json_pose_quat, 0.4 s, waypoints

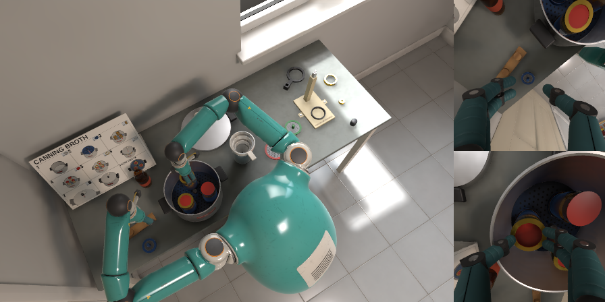R 407 78 134, -2 1 -100, -98 19 2, 43, tips 0 -31 145, 12 29 146, -12 29 147. L 378 327 222, 1 0 -100, -90 -43 -1, 43, tips 0 31 145, 12 -30 146, -12 -30 146. Base. Camera -75 261 1424, 30 -27 -92, -75 -66 -5
{"right": {"position": [0.407, 0.078, 0.134], "rotation": [0.005, 0.636, -0.772, -0.010], "gripper": 0.043, "thumb": [0.000, -0.031, 0.145], "index": [0.012, 0.029, 0.146], "middle": [-0.012, 0.029, 0.147]}, "left": {"position": [0.378, 0.327, 0.222], "rotation": [0.001, -0.846, 0.532, -0.003], "gripper": 0.043, "thumb": [0.000, 0.031, 0.145], "index": [0.012, -0.030, 0.146], "middle": [-0.012, -0.030, 0.146]}, "base": [0.000, 0.000, 0.000]}

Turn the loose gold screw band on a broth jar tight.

{"right": {"position": [0.407, 0.078, 0.118], "rotation": [0.009, 0.454, -0.891, -0.018], "thumb": [0.000, -0.030, 0.146], "middle": [-0.012, 0.030, 0.147]}, "left": {"position": [0.379, 0.327, 0.221], "gripper": 0.044}}
